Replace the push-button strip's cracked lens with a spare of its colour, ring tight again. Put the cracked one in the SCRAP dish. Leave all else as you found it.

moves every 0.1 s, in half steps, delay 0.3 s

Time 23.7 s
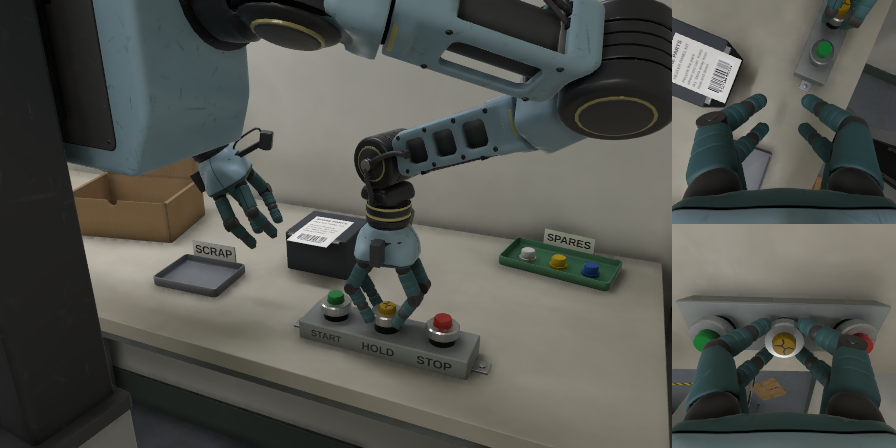C523 R515611431500600499595500468025t519480630i519521631m481521631r481480631e558521377 L470590459548588496492500400035t519526631i519474631m481474631r481525631e386519505

R497498500500354500500
R497496500500354500500e503476523
R497496500500352500500
R497498500500352500500
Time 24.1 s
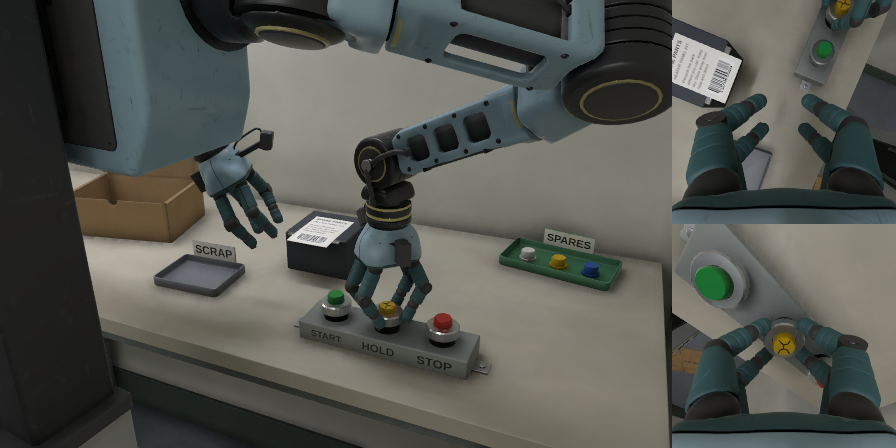C523 R515611431500600500590500544025t519480630i519521631m481520631r481480631e559518380 L470590459548588496492500400035t519526631i519474631m481474631r481525631e386519505

R496498501500352500500
R496498501500352500500t499510497i500483494m500484494r500516494
R497496500500352500500t500503499i500494498m500495498r500506498
R497496500500368500500t500499500i500501500m500501500r500499500e499474530
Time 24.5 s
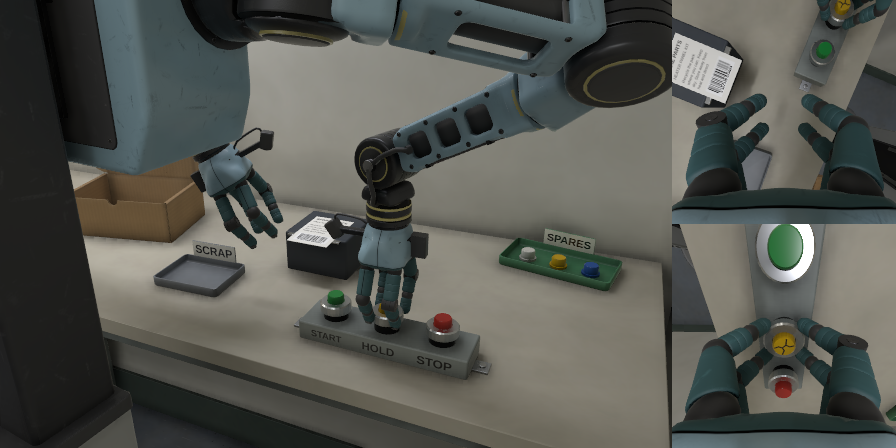C523 R516611431500600500533500594025t519480630i519521631m481520631r481480631e559515383 L471590459548588496492500400035t519526631i519474631m481474631r481525631e386519505

R497498500499442499500t500497500i500503500m500503500r500497500
R497498500500530500500t500496500i500505500m500505500r500496500
R499498499500602500500t499494500i500506500m500507500r500494500
R499498499500638500500t499494500r500494499
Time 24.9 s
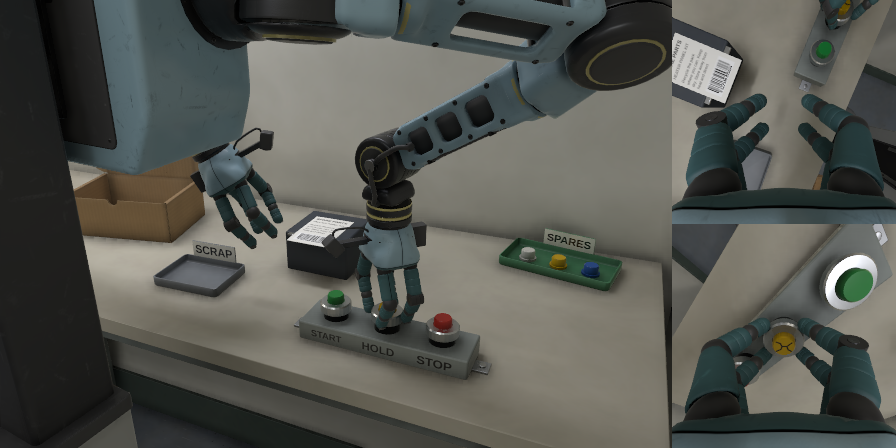C523 R516610431500600500459500591028t519478630i519522631m481522631r481478631e559512386 L470590459548588496492500400035t519526631i519474631m481474631r481525631e386519505

R499500499500652500500t499497500m500503500r500496499
R499500499500656500500i500501500r500499500
R499500499500658500500
R499500499500658500500e498520479
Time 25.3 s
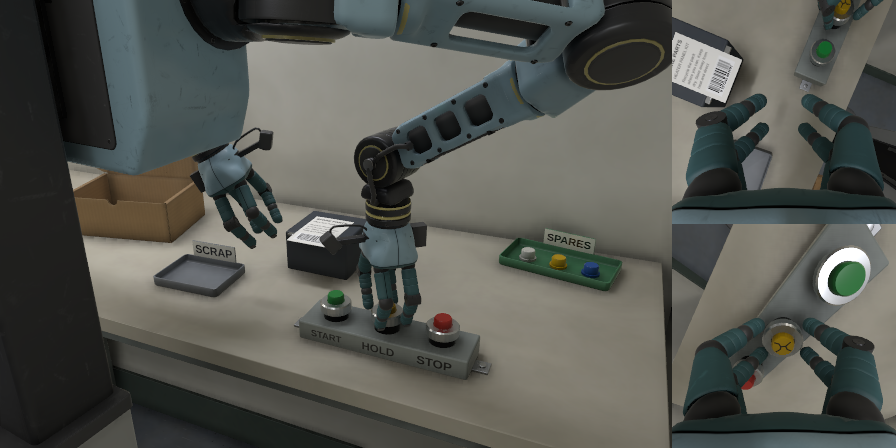C523 R515610431500600500476500597038t519473630i519527631m481527631r481473631e559513385 L470590459548588496492500400035t519526631i519474631m481474631r481525631e386519505

R500500497500658500500
R499500499500658500500
R499498499501658499500
R499498499501658499500
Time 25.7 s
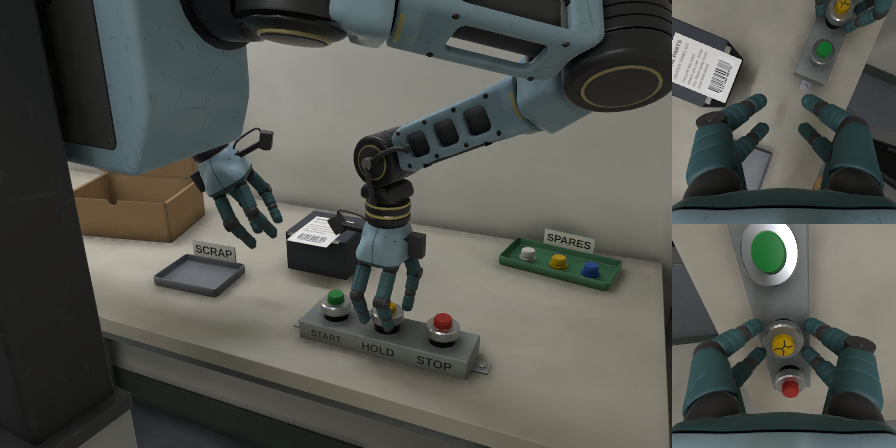C523 R515610431500600499563501578042t518471630i519529631m481529631r481471631e559517381 L470590459548588496492500400035t519526631i519474631m481474631r481525631e386519505

R499498499501658499500e496516484
R499500499500658500500
R499500499501658501500
R499500499501658501500
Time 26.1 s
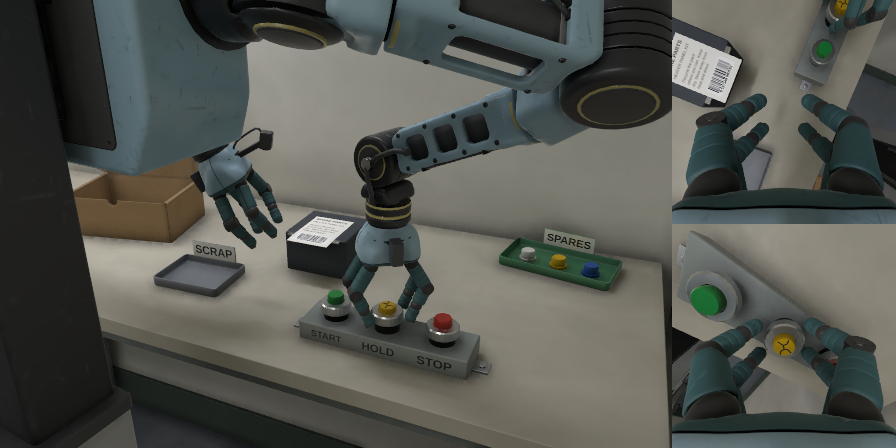C523 R515610431500600500600500505042t518471630i519529631m481529631r481471631e558520378 L470590459548588496492500400035t519526631i519474631m481474631r481525631e386519505

R499500499500658500500
R499498499500658500500e496514490
R499498499500658500500
R499498499500658500500
